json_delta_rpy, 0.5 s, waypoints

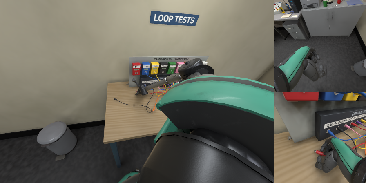R 466 -610 -3, 52 1 -86, 2 -100 0, 10, tips 17 29 106, 18 64 108, 6 43 74, -10 40 66, -21 39 60. L 423 416 176, 37 -26 -89, -25 -95 17, 10, tips 18 -29 106, 18 -65 108, 6 -44 74, -10 -41 66, -22 -39 60. Base. Head -52 37. Camera 87 -68 560, 45 -63 -64, -78 -62 6

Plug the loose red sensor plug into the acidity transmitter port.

{"right": {"position": {"x": 0.1, "y": 0.0, "z": -1.3}, "grip": 0.03, "thumb": {"thumb_x": 0.1, "thumb_y": 5.0, "thumb_z": 0.0}, "index": {"index_x": 0.0, "index_y": -5.0, "index_z": -0.1}, "middle": {"middle_x": -0.8, "middle_y": 0.1, "middle_z": -0.3}, "ring": {"ring_x": -0.1, "ring_y": -0.2, "ring_z": 0.3}, "little": {"little_x": 0.2, "little_y": 0.0, "little_z": 0.3}}, "left": {"position": {"x": 0.0, "y": 0.1, "z": 0.0}, "grip": 0.11, "thumb": {"thumb_x": 0.0, "thumb_y": -0.5, "thumb_z": 0.8}, "index": {"index_x": -0.1, "index_y": -0.4, "index_z": 0.1}, "middle": {"middle_x": 0.0, "middle_y": 0.5, "middle_z": 0.2}, "ring": {"ring_x": 0.0, "ring_y": -0.1, "ring_z": -0.6}, "little": {"little_x": 0.2, "little_y": 0.1, "little_z": 0.0}}, "head": {"pan": 0.1, "tilt": 0.0}}
